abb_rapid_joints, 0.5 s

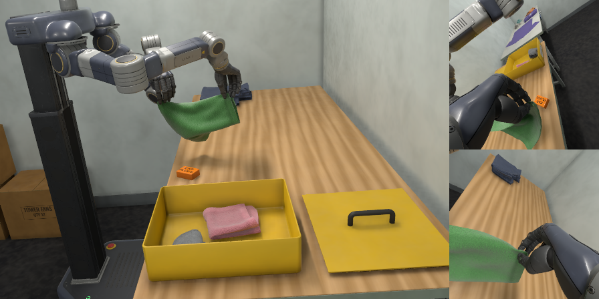R joints 36 86 -81 74 106 -64 -37, 566 -87 257, 1 4 -100, 34 94 4, 1, tips 17 43 122, 22 59 125, 4 58 125, -13 53 122, -28 55 109. L joints 8 40 -51 121 45 -91 3, 330 -85 255, 6 -17 -98, -32 93 -18, 0, tips 16 -44 122, 22 -59 126, 4 -56 124, -12 -53 121, -27 -56 109. Torso joints 625. Base. Camera 609 -1552 639, -4 93 -38, 100 1 -8
T_ROB_R: MoveAbsJ [36.0,85.9,-81.4,73.9,106.0,-64.3,-36.7], vmax, fine, tool0;
T_ROB_R: g_MoveTo 0.9;
T_ROB_R: Set_thumb [16.7,43.0,122.0];
T_ROB_R: Set_index [21.6,59.3,125.4];
T_ROB_R: Set_middle [4.2,58.3,124.6];
T_ROB_R: Set_ring [-12.5,53.2,122.0];
T_ROB_R: Set_little [-28.0,55.2,108.9];
T_ROB_L: MoveAbsJ [7.9,40.1,-51.4,121.5,44.6,-90.6,3.4], vmax, fine, tool0;
T_ROB_L: g_MoveTo 0.0;
T_ROB_L: Set_thumb [15.6,-44.1,122.2];
T_ROB_L: Set_index [21.9,-58.8,126.0];
T_ROB_L: Set_middle [3.8,-56.3,123.8];
T_ROB_L: Set_ring [-12.3,-53.0,121.2];
T_ROB_L: Set_little [-27.5,-55.6,109.2];
Set_torso [625.2];
Set_base [0.0,0.0,0.0];

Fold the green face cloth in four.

T_ROB_R: MoveAbsJ [38.1,89.3,-78.7,75.8,108.9,-66.6,-35.2], vmax, fine, tool0;
T_ROB_R: g_MoveTo 0.0;
T_ROB_R: Set_thumb [16.7,55.1,116.9];
T_ROB_R: Set_index [20.8,49.0,122.0];
T_ROB_R: Set_middle [4.4,54.0,122.7];
T_ROB_R: Set_ring [-12.6,53.1,122.0];
T_ROB_L: MoveAbsJ [4.8,46.4,-48.0,123.4,47.6,-92.6,9.9], vmax, fine, tool0;
T_ROB_L: g_MoveTo 0.1;
T_ROB_L: Set_thumb [17.5,-57.4,116.2];
T_ROB_L: Set_index [20.3,-47.0,121.6];
T_ROB_L: Set_middle [3.9,-55.4,123.5];
T_ROB_L: Set_ring [-12.3,-53.3,121.3];
T_ROB_L: Set_little [-27.4,-56.0,109.2];
